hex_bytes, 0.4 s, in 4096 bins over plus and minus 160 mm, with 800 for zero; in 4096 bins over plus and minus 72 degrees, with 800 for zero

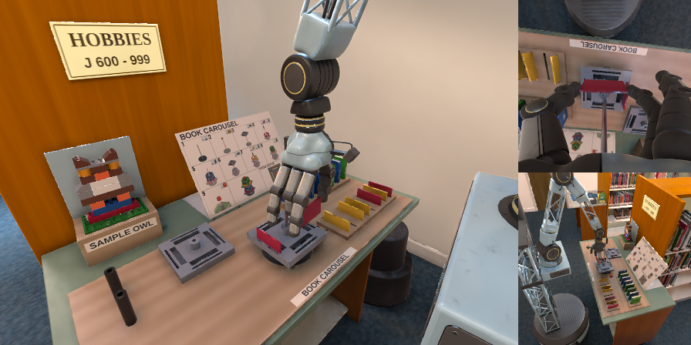R 102 325 498, 4 100 -3, -71 1 -71, 78, tips 0 -53 176, 30 94 176, 0 49 178, -30 94 176. Camera 499, -2 43 90, 100 5 0

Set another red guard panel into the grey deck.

7F684BA267FA7D6826962800800800800800800800800800800800800
